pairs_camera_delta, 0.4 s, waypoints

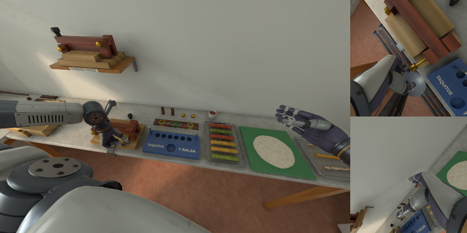R 351 -9 381, -76 -40 52, 65 -32 69, 96, tips 15 -12 123, 21 106 124, 4 106 125, -13 107 122, -28 104 102. L -254 136 589, 63 62 46, 76 -36 -54, 20, tips 15 -22 124, 15 -71 125, 7 -43 74, -10 -40 66, -21 -39 60. Base. Head 26 46. Camera 633, 0 -70 -71

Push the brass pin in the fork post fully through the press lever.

R: position x=+0 y=+0 z=+1 | L: position x=+5 y=-22 z=+21 rotation rx=+0.3 ry=-0.3 rz=-0.3 grip=-1 thumb thumb_x=+0 thumb_y=+0 thumb_z=+0 index index_x=+0 index_y=+0 index_z=+0 middle middle_x=+0 middle_y=+0 middle_z=+0 ring ring_x=+0 ring_y=+0 ring_z=+0 little little_x=+1 little_y=+0 little_z=-1 | base forward=+0 left=+0 turn_left=+0.0
